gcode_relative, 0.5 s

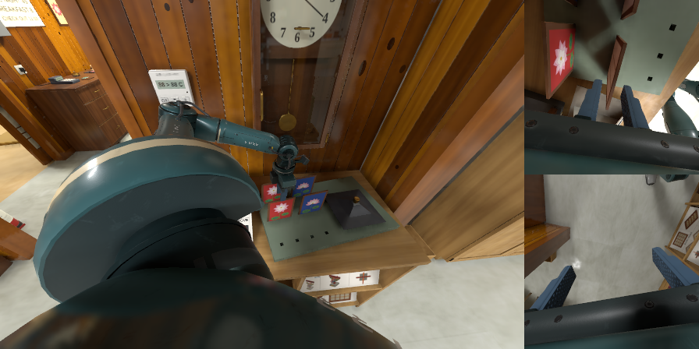R 229 -542 1137, 0 0 -100, 0 100 0, 110. L 367 419 921, 0 1 -100, -28 -96 -1, 29. Base. Head 59 41. Camera 73 72 1417, 39 64 -66, 86 -52 0

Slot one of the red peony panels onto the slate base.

T2 G91 G1 X-0.7 Y-0.6 Z-19.1 A-0.3 B-0.4 C0.0 S28.5
